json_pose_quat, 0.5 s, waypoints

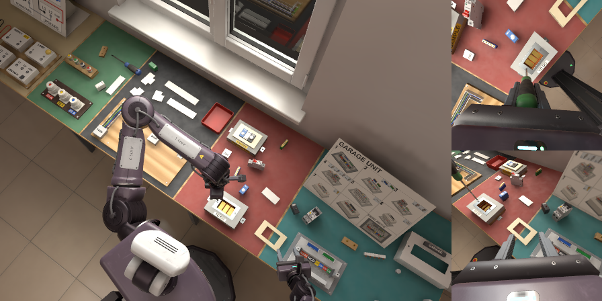R 418 -177 167, 41 58 -70, 82 -58 0, 50. L 371 162 198, -2 0 -100, -70 -72 2, 29. Base. Camera 146 -132 1508, 26 28 -92, 75 -66 1
{"right": {"position": [0.418, -0.177, 0.167], "rotation": [0.176, -0.820, -0.425, -0.341], "gripper": 0.050}, "left": {"position": [0.371, 0.162, 0.198], "rotation": [0.006, 0.927, -0.375, -0.011], "gripper": 0.029}, "base": [0.000, 0.000, 0.000]}

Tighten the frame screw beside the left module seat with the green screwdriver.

{"left": {"position": [0.372, 0.162, 0.198], "rotation": [0.002, 0.983, 0.185, -0.011], "gripper": 0.000}}
